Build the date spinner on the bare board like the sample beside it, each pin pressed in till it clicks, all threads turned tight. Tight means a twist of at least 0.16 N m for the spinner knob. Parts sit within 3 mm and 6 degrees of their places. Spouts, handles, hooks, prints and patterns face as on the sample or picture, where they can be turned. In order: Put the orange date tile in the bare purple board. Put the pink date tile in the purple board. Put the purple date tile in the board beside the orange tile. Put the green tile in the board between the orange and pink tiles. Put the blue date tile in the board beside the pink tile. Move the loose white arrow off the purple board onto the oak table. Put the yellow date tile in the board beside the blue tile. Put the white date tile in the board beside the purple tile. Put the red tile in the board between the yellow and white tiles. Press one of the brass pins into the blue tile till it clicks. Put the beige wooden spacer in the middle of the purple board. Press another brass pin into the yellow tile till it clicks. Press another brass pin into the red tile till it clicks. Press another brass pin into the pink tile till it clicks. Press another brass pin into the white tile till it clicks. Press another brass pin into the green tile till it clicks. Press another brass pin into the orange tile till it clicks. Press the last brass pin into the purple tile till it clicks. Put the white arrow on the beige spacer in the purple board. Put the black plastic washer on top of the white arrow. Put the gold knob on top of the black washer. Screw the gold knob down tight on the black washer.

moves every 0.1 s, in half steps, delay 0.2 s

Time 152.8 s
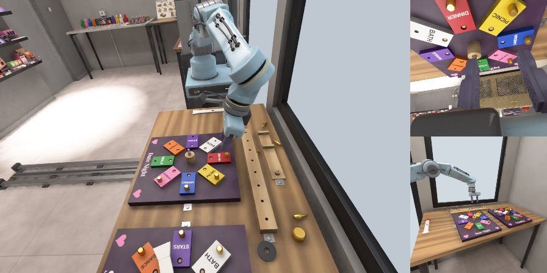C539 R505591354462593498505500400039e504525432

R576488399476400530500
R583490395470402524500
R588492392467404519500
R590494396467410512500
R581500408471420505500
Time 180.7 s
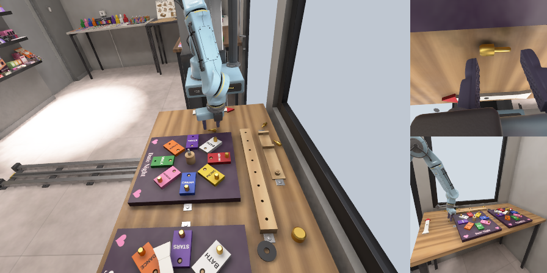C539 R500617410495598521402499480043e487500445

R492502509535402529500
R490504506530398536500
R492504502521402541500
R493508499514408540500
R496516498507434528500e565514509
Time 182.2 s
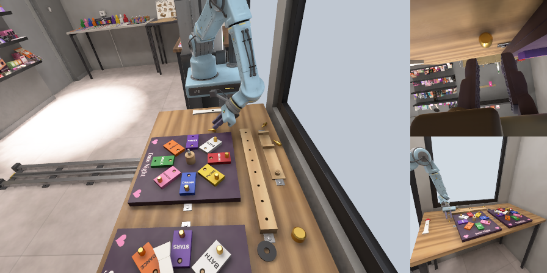C539 R497617413427568501499500400024e517508444

R501524497499504503500
R502514496500502500500
R500508500
hold
R500500500
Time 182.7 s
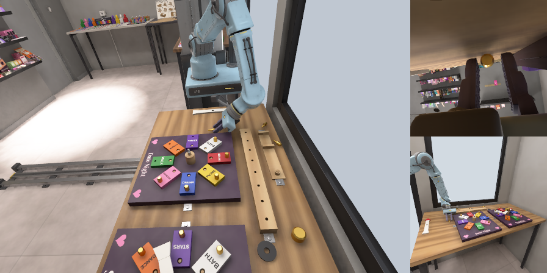C539 R497623412426567504495500400024e519514441

R500500500500500500482
hold
hold
hold
R499500498
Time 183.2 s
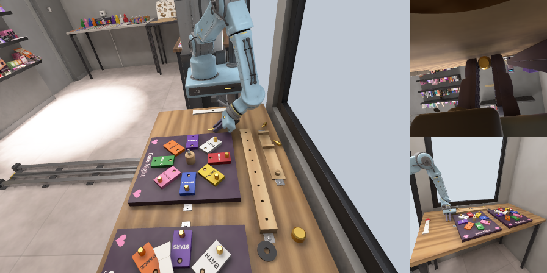C539 R497623412426567504495500400013e519514441

hold
hold
hold
R500482500
R499462498501500497500
R489442493499504489500
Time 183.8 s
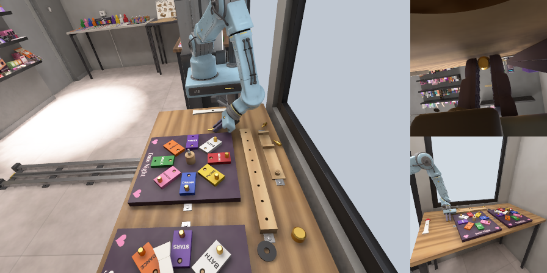C539 R497623412426567504495500400012e518514441

R475432480497510479500
R453450462495520459500e412442520
R436478444494526441500e398460512
R430492436489530435500e392476504
R428496433482530436500e386490502
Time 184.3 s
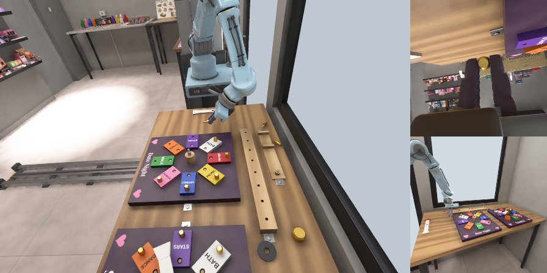C539 R492609407440580508487500401012e506501446

R426496430477530435500e376502501
R424496426474532434500e369514503
R423494424470532434500e365526505
R422494423466532436500e365538510
R423492424464532440500e370548514
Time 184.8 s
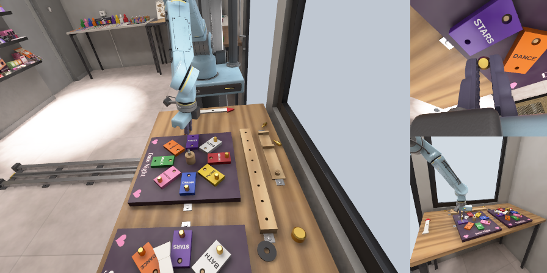C539 R472608389498600501459500409012e474499447

R421494425461530444500e364562520
R426498430461528448500e363576527
R443506447469522462500e394572523
R465516471481514479500
R489514488491506489500
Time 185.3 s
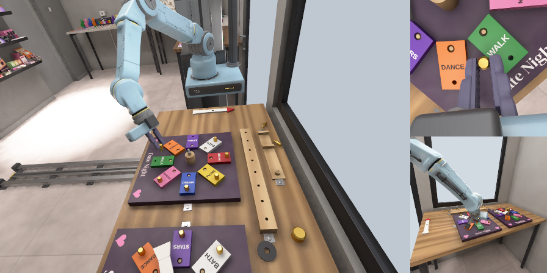C539 R451606369544582463435500424012e439513452

R498508497498502497500
hold
hold
R500504500501500497500
R502508499502500496500
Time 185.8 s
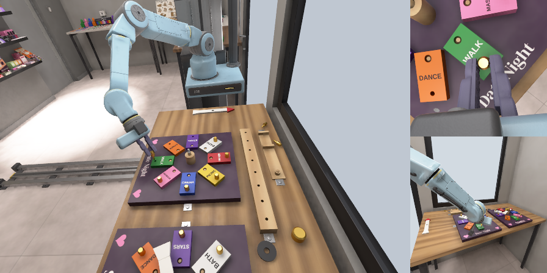C539 R446608365549573453430500428012e430521454

R502514499503500498500
R500516500502500499500
R498518501
R500520500
R500522500
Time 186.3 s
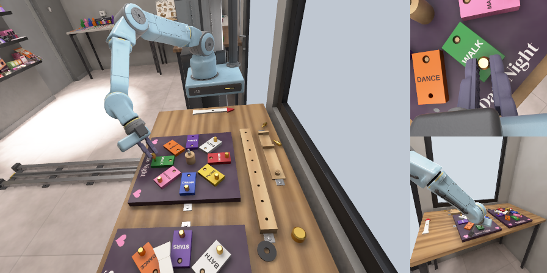C539 R447610365550573454430503428012e430523453

R500528500
R500526500
R503528501
hold
R503522501
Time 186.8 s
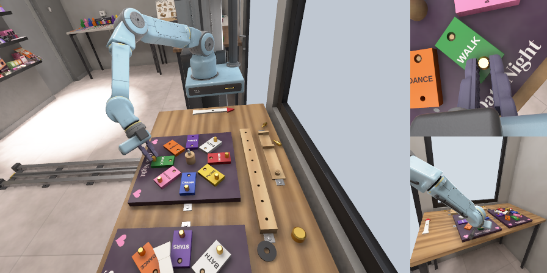C539 R446614365551572453430502428012e428527453

hold
hold
R501510502
R501504502504500500510
R503502501503500501508
hold
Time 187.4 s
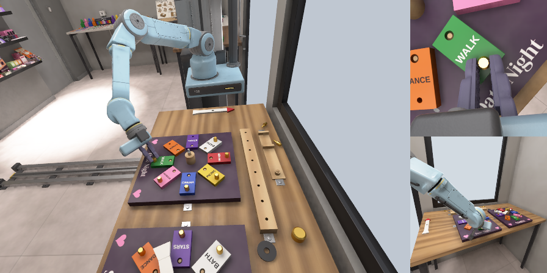C539 R446615365550572453430502429012e428527453

R500502500
hold
hold
R500486500
R503466501
R516446505503500501500
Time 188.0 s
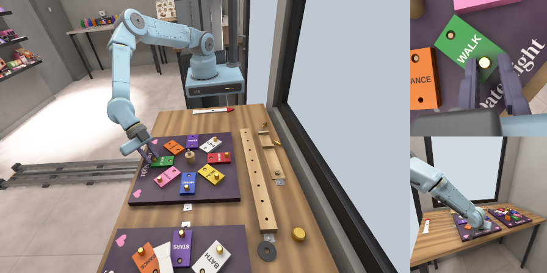C539 R446615365550573454430503429020e428527452

R532436507505500502500
R563448510507502505500
R592472512511504507497
R614488514515504510500
R615500516517506509500
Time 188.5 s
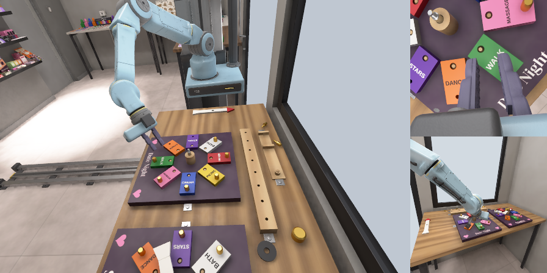C539 R460601367547577457429504430020e440511453

R617502516517506509500e605462478
R620502517517504509500e613466480
R620502517517504509500e615472483
R618502518517506509500e617480487
R618502518517506506500e617486491
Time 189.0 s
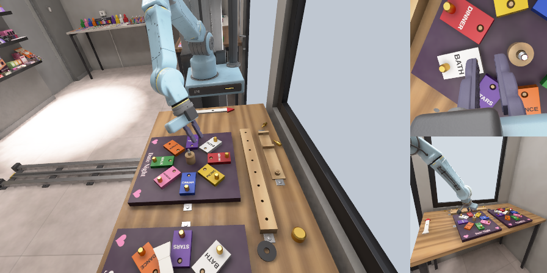C539 R489601371539586467425508434017e462502448

R616500517517506506500e614494495
R620502517517506506500
R618502518517506506500
R621502519517506506500
R617502516517506506500
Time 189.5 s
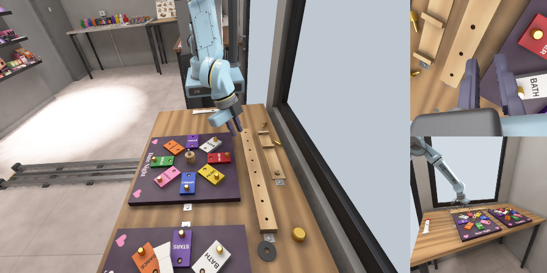C539 R522602376532593480421514441017e493499446

R615508516517506506500
R606520516516506505500
R581546514514506504500
R550566506
R522562502503500501500
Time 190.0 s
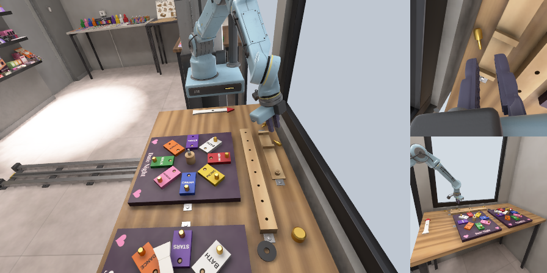C539 R553605380525596493416518448017e520505447

R508544502
R500522500
hold
hold
hold
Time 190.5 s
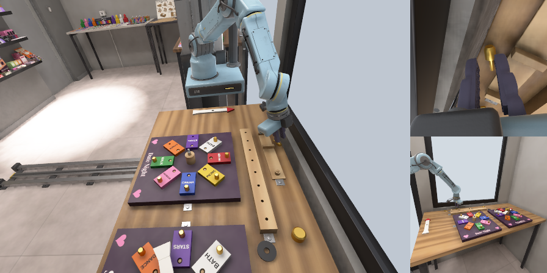C539 R557617381524597495416519449017e525515443

hold
R500510500
R502522499500502500500
R501528497
R499524498
R500514500
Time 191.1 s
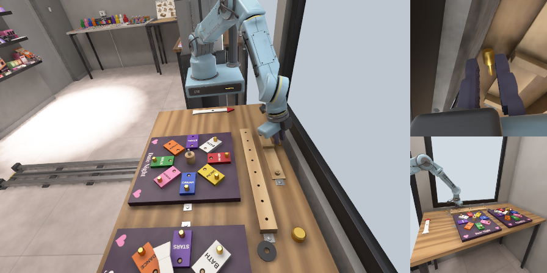C539 R557620381524597495416519450017e525516442

hold
hold
R498500501500500500489
hold
R499500498
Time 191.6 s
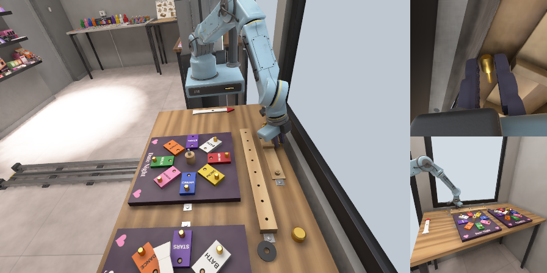C539 R557623381525597495416519450017e526518441

hold
hold
hold
hold
hold
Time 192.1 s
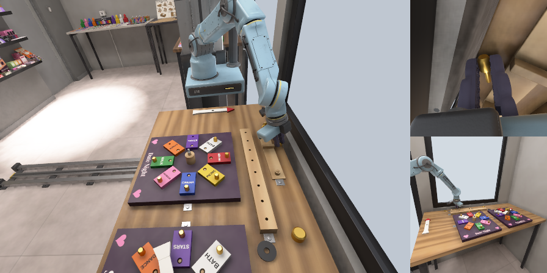C539 R557623380525597495416519450012e525518441

R498484501
R495466503500498500500
R476452514500494500500e486456520
R451448528500490500500
R425466542500486500500
R405490552500482500500
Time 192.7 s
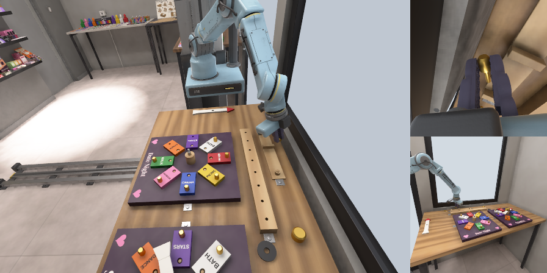C539 R555616382525597496417519448012e524513443

R395502557502480499500
R394504560500478500500
R396506559500478500500
R396506556500480500500
R396504556501480502500
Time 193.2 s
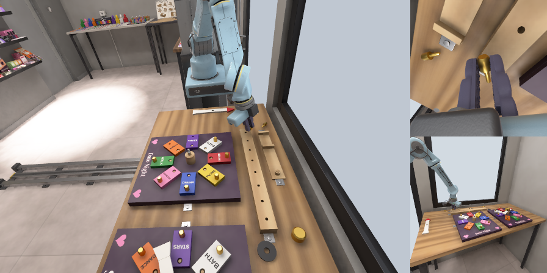C539 R529612396526597499427519435012e504499447

R394504560501480502500
R395504557500480500500e426484519
R396506556502480499500
R403510555502480499500
R416514547500482500500
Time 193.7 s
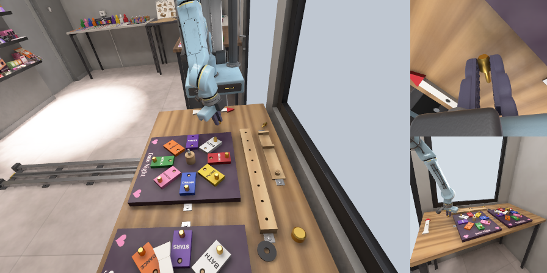C539 R501614412525597504441519422012e482493451

R442518531501488502500
R466520517501494502500
R488514507500498500500
hold
hold
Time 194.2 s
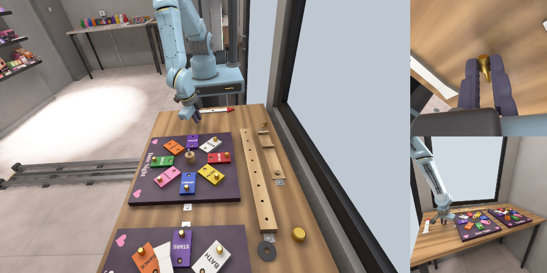C539 R481618424525597508452520414012e467494454

hold
R500506500
R500510500
R499512498
R499514498
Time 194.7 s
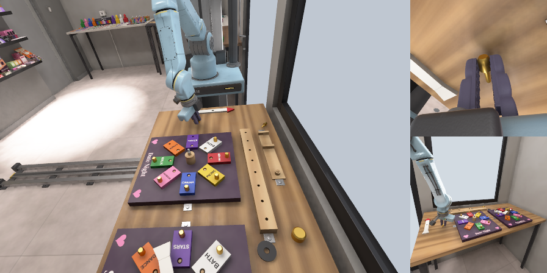C539 R482619424525597508452519414012e467495453

R500514500
R500512500
hold
hold
R500502500501500502510
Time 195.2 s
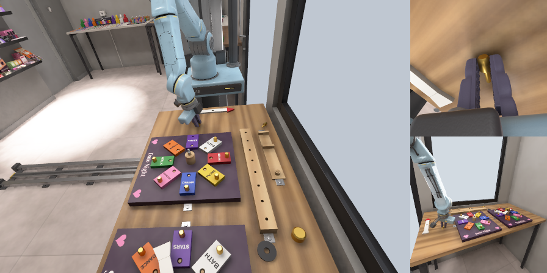C539 R481622424525597508452520414012e466497451

R500502500501500502508
hold
hold
hold
hold
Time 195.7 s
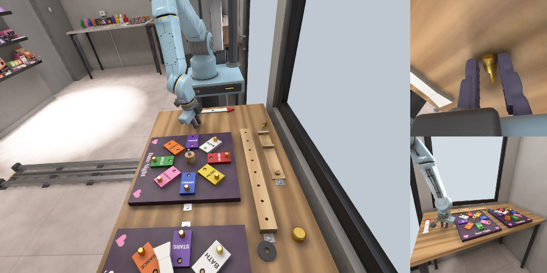C539 R481623423524597509452519414020e467497451

hold
R503486501
R502474503499500503500
R500472504506500519500
R499478503514500536500e602480497
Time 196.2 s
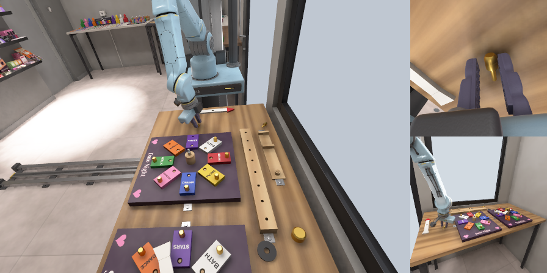C539 R482620424524597508452519414020e467497451

R503484501517498546504e611492492
R497494502521496553500e614512486
R498502501522496559500e613528480
R498504501521494562500e604542476
R497502502525492569500e608558471
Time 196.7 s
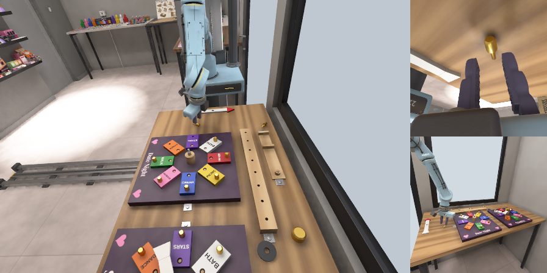C539 R481616425480595525447511416024e497495450

R499502498527490572500
R502500496521490557500
R501500497514492536500
R497500499505496518500
hold
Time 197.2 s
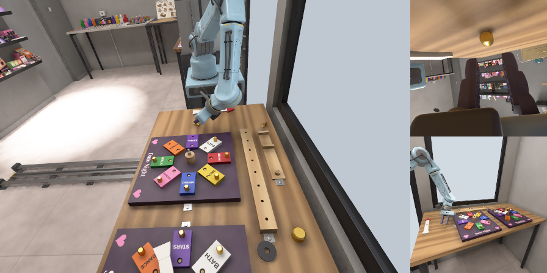C539 R481616424436568537450501413024e520509444

hold
hold
R499512498502500499500
R498524497
R498528497
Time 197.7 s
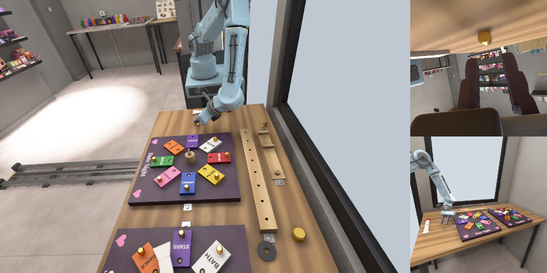C539 R481617424433564537451500413024e523512444

R499524498
R499516498
hold
hold
R500500500500500500482
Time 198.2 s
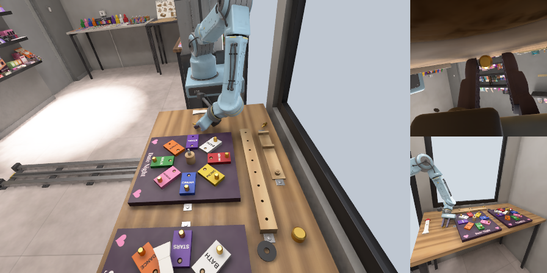C539 R480623424433564538451500413024e523517441

hold
hold
hold
hold
hold
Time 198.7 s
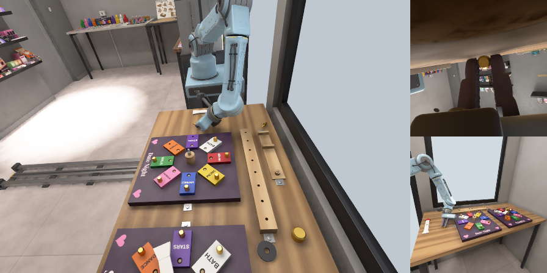C539 R480623424433564538451500413013e523517441

hold
hold
R500484500
R499466498499498498500
R495446491494500490500
R487436482489500481500
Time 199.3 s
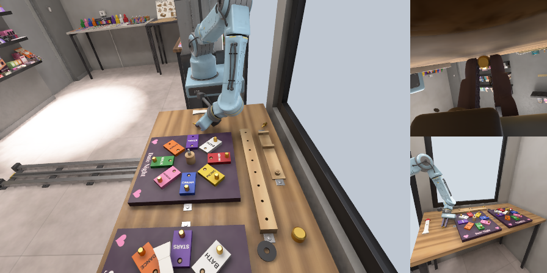C539 R480621424433564538451500413012e523516441

R475452468482500464500
R467476454474500450500e400434522
R464488449470502443500e392448520
R466492448467502443500e391460518
R467496450468500444500e392474515
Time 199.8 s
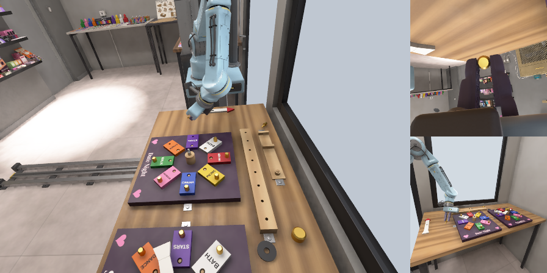C539 R475609417452583527452501412012e507499448

R467498450469500446500e386486514
R467496450470500448500e380498515
R467494450470500448500e375508515
R468494452472500447500e373520515
R467494450471502445500e371534516
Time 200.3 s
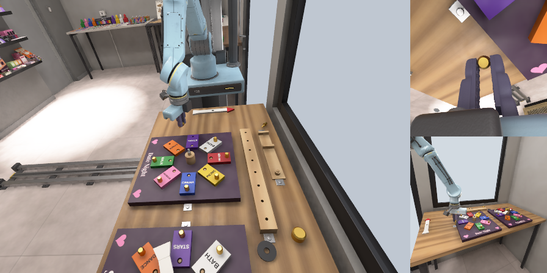C539 R467608403501600500452501412012e477492453

R466496448469502442500e376550513
R465500451468500444500e381562510
R475510464477500460500
R486514480487502477500
R498510492
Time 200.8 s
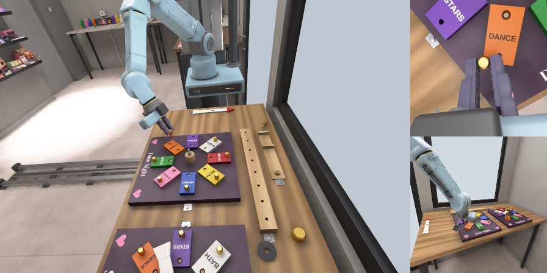C539 R457606390549583474452501412012e444503457

R500504500
hold
hold
R500506500
R500512500
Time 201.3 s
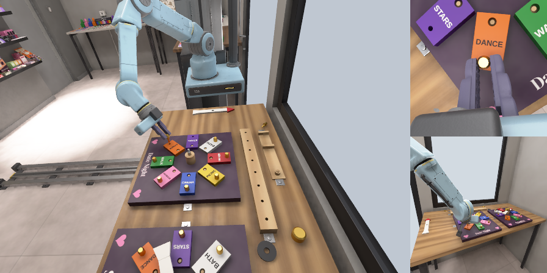C539 R456608387556577469451500413012e437508457

R499518498502498499500
R499520498
R500522500500500500500
R498524501
R499530498
